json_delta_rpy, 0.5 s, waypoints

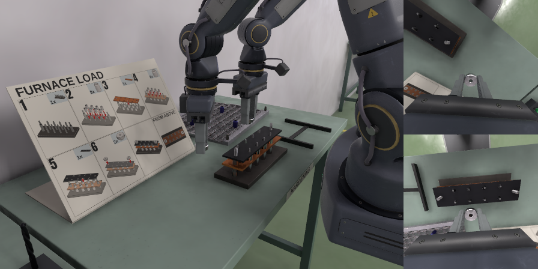R 405 -44 125, 1 1 -100, 8 100 1, 29. L 425 172 125, 0 1 -100, -40 92 1, 29. Base. Camera 100 716 418, 47 -79 -39, -86 -51 -1

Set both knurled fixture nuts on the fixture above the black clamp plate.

{"right": {"position": {"x": -39.7, "y": -79.0, "z": -3.7}, "rotation": {"roll": -0.3, "pitch": 0.2, "yaw": 0.0}, "grip": 0.00}, "left": {"position": {"x": -41.3, "y": -90.4, "z": -1.5}, "rotation": {"roll": -0.2, "pitch": 0.1, "yaw": 0.0}, "grip": 0.00}, "base": {"forward": 0.0, "left": -0.1, "turn_left": 0.0}}
